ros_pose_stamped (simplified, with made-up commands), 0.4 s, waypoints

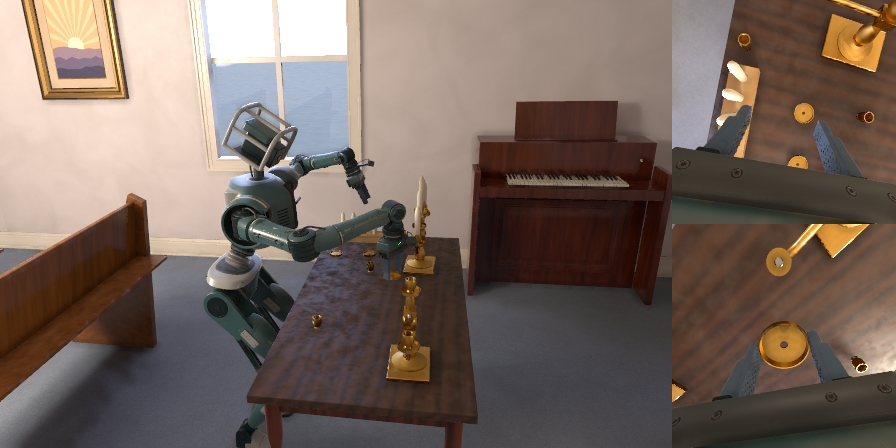R 546 -265 194, -1 -1 -100, -49 -87 1, 54. L 379 389 236, 41 -1 -91, -1 -100 1, 73. Base. Camera 664 -1819 930, -18 92 -34, 98 18 -3
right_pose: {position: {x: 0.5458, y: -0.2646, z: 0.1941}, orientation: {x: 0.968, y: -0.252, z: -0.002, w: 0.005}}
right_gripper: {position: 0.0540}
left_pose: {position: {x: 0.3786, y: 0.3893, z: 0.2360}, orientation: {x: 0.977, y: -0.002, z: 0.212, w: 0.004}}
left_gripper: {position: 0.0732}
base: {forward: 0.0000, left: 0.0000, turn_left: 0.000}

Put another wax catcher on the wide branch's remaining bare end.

right_pose: {position: {x: 0.5797, y: -0.3004, z: 0.2132}, orientation: {x: 0.968, y: -0.252, z: 0.001, w: 0.007}}
right_gripper: {position: 0.0440}
base: {forward: 0.0002, left: 0.0003, turn_left: -0.001}
